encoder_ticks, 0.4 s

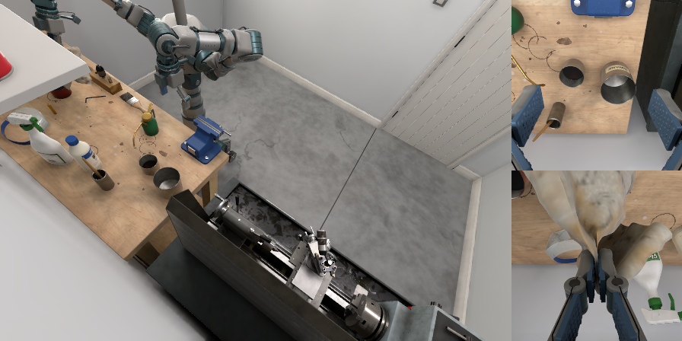R joints 145 37 -113 95 117 -85 47, 508 -181 1183, 28 3 -96, -9 100 0, 2. L joints -7 134 32 88 134 -103 21, 411 376 1233, 0 0 -100, 0 100 0, 96. Torso joints 296. Base. Camera 811 917 1837, -50 -22 -84, -59 80 15
3702,2468,759,3133,3380,1077,2582,2,1970,3574,2411,3053,3571,880,2285,96,296,0,0,2048

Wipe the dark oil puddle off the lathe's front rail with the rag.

3704,2464,759,3139,3376,1081,2590,0,1971,3569,2409,3052,3568,879,2281,96,296,-5,39,2048
